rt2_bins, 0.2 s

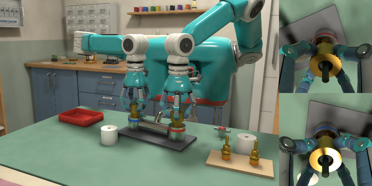R 475 -86 91, -1 0 -100, 73 68 -1, 34, tips 0 -24 122, 24 0 122, 0 24 122, -24 0 122. L 515 69 94, 0 1 -100, -15 99 0, 34, tips 0 24 122, 24 0 122, 0 -24 122, -24 0 122. Base. Camera 1262 230 338, -91 -35 -23, -36 93 0

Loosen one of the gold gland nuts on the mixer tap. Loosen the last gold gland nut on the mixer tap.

0 128 128 128 128 128 107 185 128 113 135 148 128 139 128 149 139 108 128 139 128 128 128 128 128 106 185 128 143 135 148 128 139 128 108 139 108 128 139 128 128 128
